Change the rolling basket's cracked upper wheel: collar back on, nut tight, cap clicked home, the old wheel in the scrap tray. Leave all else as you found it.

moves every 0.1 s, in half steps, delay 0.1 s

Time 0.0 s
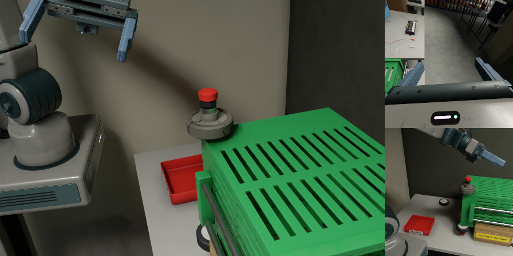C527 R462529368498535406405470491110e388485461

hold
B495500506
B484500521
B470499541
R496498501 B460498556
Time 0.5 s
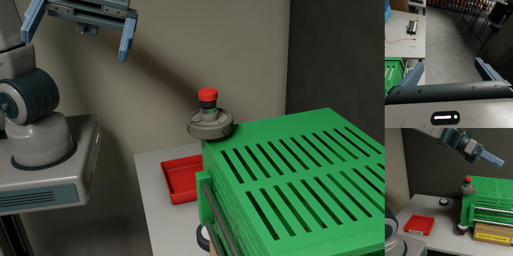C527 R462529371502535406406470487110e383485461

B459498557
B466498545
B481499525
hold
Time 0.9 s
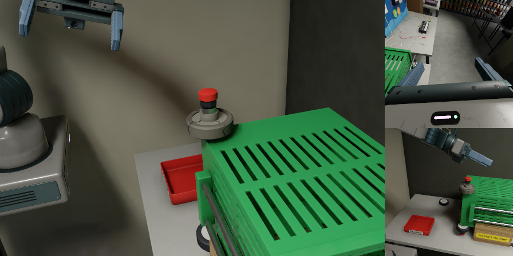C527 R458529380515535408408470474110e368485459

R503502499
R503502499
hold
hold
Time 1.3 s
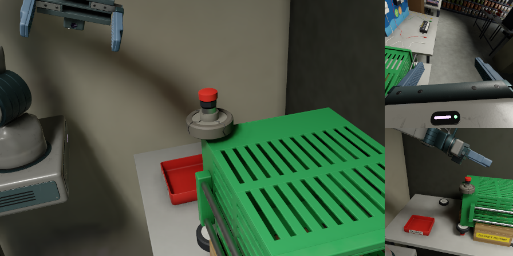C527 R458529379514535408408470475110e369485459

hold
R512504508504498501460
R526506516508494500460
R555514533518488501460
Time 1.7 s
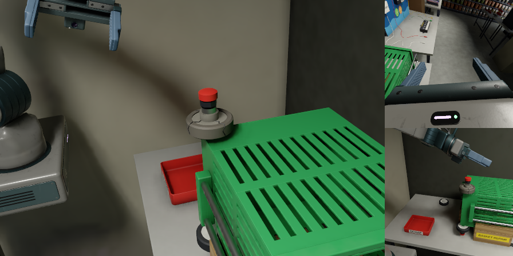C527 R460530381515538409409471472071e370485458

R575520548525484501479
R593524560531480501500
R600526564533478502500
R601526567535478502500
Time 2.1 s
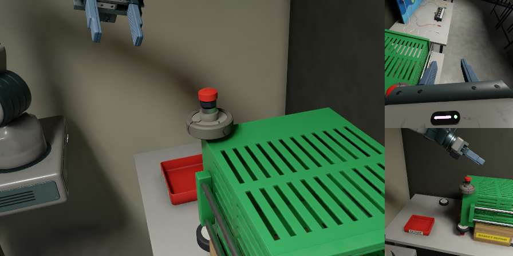C527 R477534392526555420413477456050e378484456

R601526567535478500500
R597530565535476500500
R588536561535476500500
R568552550533478502500
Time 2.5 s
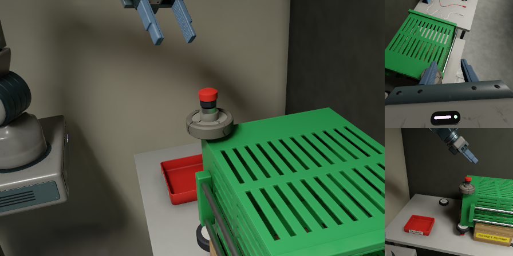C527 R496540405536572441422488439050e389485454

R549564538531480501500
R525560520525484501500
R510542509516488501500
R501522503508494500500
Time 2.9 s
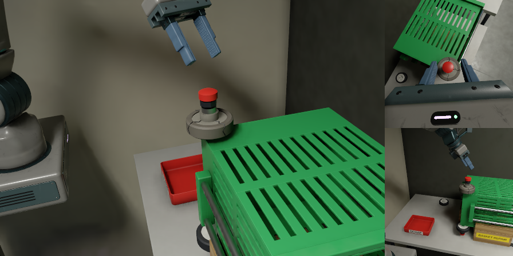C527 R503551410541581458429499429050e395486452

hold
hold
hold
R503516499
R504532499
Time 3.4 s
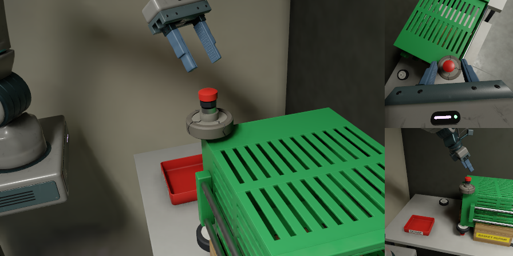C527 R503553410541581459430500429050e395486452

R507550498
R507554498
R505550497
R502540499
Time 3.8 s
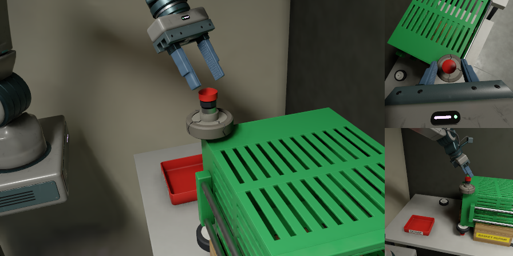C527 R505563410541582459430500429050e399487451

R500520500
hold
R500500500
R501500498500500500460
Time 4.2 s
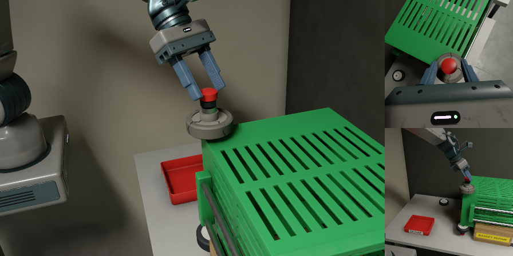C527 R505566410541582459430500429050e400487451

R501500498500500500460
R500500500500500500464
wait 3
R500486500
R500470500
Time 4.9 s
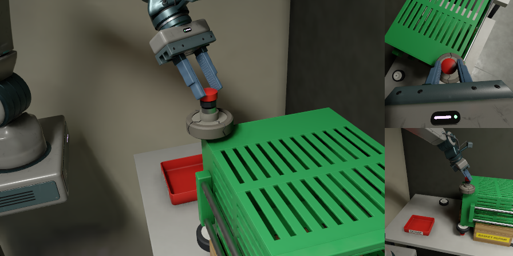C527 R505566410541582459430500429033e400487451

R500450500
R498450501
R500466500
R500480500
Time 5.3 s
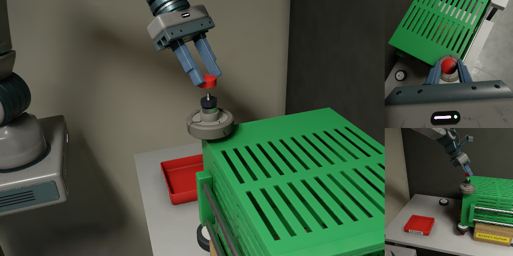C527 R505557410541581459430500429033e397486451

hold
hold
hold
hold
